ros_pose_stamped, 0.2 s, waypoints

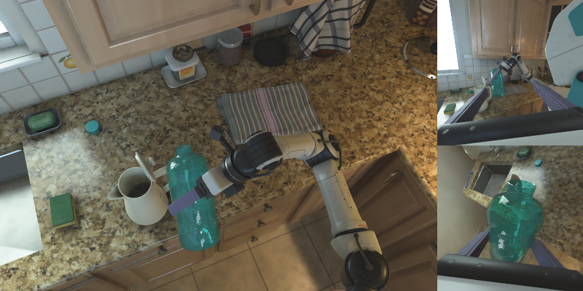R 474 -241 291, 50 35 -79, -32 -77 -55, 98. L 268 74 430, 29 -95 -10, -93 -30 19, 128. Camera 309 -12 1149, 16 -41 -90, -92 -39 1
right_pose: {position: {x: 0.4743, y: -0.2414, z: 0.2909}, orientation: {x: -0.917, y: 0.233, z: -0.209, w: 0.247}}
right_gripper: {position: 0.0976}
left_pose: {position: {x: 0.2684, y: 0.0740, z: 0.4303}, orientation: {x: 0.635, y: -0.382, z: 0.497, w: 0.450}}
left_gripper: {position: 0.1280}

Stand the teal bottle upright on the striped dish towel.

right_pose: {position: {x: 0.4686, y: -0.2944, z: 0.2830}, orientation: {x: -0.912, y: 0.254, z: -0.249, w: 0.203}}
right_gripper: {position: 0.0917}
left_pose: {position: {x: 0.2687, y: 0.0742, z: 0.4308}, orientation: {x: 0.636, y: -0.382, z: 0.497, w: 0.450}}
